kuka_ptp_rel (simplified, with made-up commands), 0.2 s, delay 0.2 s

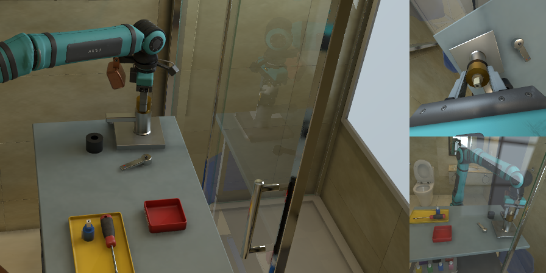R joints -38 9 88 0 83 -143, 603 421 974, 0 0 -100, 2 -100 0, 45. Base. Camera 644 -1308 2104, 7 81 -58, 99 -2 11

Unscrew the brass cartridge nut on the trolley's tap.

PTP_REL {A1 0.01, A2 0.00, A3 -0.07, A4 -0.02, A5 0.10, A6 0.92}
GRIP(56.2)
